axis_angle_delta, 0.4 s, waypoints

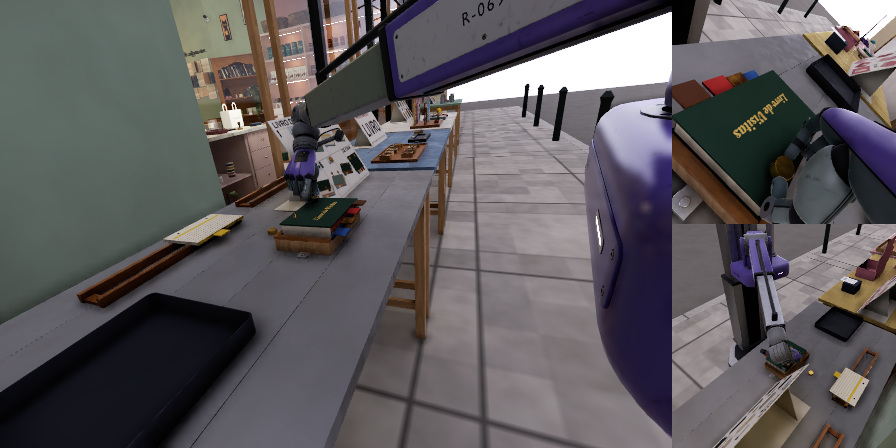R 674 -245 862, 0 0 -100, -40 92 0, 5, tips 18 29 104, 18 67 105, 7 31 71, -8 28 65, -17 31 57. Base. Camera 176 306 1107, 57 -73 -39, -81 -57 -12

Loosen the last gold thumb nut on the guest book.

position: -0.1 -0.3 0.1; rotation: 0.01 0.00 -1.00 52.9; gripper: 1.5; thumb: -0.1 -0.6 0.0; index: -0.1 0.5 0.0; middle: -0.1 0.3 1.0; ring: -0.1 0.1 0.6; little: 0.0 0.0 0.5
